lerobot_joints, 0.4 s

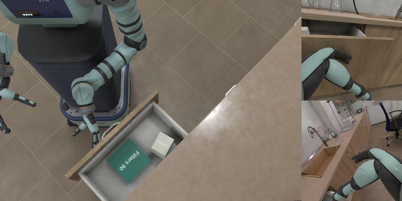R joints 113 48 -87 136 77 -109 -130, 445 -4 1167, 60 68 -41, 68 -71 -18, 81, tips 13 -10 103, 18 89 104, 3 90 105. L joints 5 12 -38 108 -19 -75 144, 450 94 810, 64 -44 -63, -57 -82 0, 81, tips 13 10 103, 18 -89 104, 3 -86 106. Torso joints 275. Camera 649 359 1952, -30 -1 -95, 0 100 -1
{"right_j1.pos": 113.0, "right_j2.pos": 48.3, "right_j3.pos": -87.2, "right_j4.pos": 135.9, "right_j5.pos": 77.3, "right_j6.pos": -109.4, "right_j7.pos": -130.0, "right_grip.pos": 100, "right_thumb_x.pos": 12.6, "right_thumb_y.pos": -10.3, "right_thumb_z.pos": 103.3, "right_index_x.pos": 17.8, "right_index_y.pos": 89.0, "right_index_z.pos": 104.3, "right_middle_x.pos": 3.4, "right_middle_y.pos": 89.6, "right_middle_z.pos": 105.3, "left_j1.pos": 4.9, "left_j2.pos": 12.4, "left_j3.pos": -38.4, "left_j4.pos": 108.0, "left_j5.pos": -18.8, "left_j6.pos": -74.7, "left_j7.pos": 144.3, "left_grip.pos": 100, "left_thumb_x.pos": 12.9, "left_thumb_y.pos": 10.4, "left_thumb_z.pos": 103.3, "left_index_x.pos": 17.6, "left_index_y.pos": -88.7, "left_index_z.pos": 104.3, "left_middle_x.pos": 3.2, "left_middle_y.pos": -85.7, "left_middle_z.pos": 106.0, "t1.pos": 274.7}

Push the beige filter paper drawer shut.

{"right_j1.pos": 113.1, "right_j2.pos": 48.2, "right_j3.pos": -87.2, "right_j4.pos": 135.9, "right_j5.pos": 77.5, "right_j6.pos": -109.6, "right_j7.pos": -129.9, "right_grip.pos": 100, "right_thumb_x.pos": 12.6, "right_thumb_y.pos": -10.3, "right_thumb_z.pos": 103.3, "right_index_x.pos": 17.8, "right_index_y.pos": 89.0, "right_index_z.pos": 104.3, "right_middle_x.pos": 3.4, "right_middle_y.pos": 89.6, "right_middle_z.pos": 105.3, "left_j1.pos": 9.8, "left_j2.pos": 11.1, "left_j3.pos": -30.5, "left_j4.pos": 101.1, "left_j5.pos": -17.8, "left_j6.pos": -73.7, "left_j7.pos": 145.3, "left_grip.pos": 100, "left_thumb_x.pos": 12.9, "left_thumb_y.pos": 10.4, "left_thumb_z.pos": 103.4, "left_index_x.pos": 17.6, "left_index_y.pos": -89.5, "left_index_z.pos": 104.5, "left_middle_x.pos": 4.3, "left_middle_y.pos": -94.1, "left_middle_z.pos": 104.1, "t1.pos": 274.5}
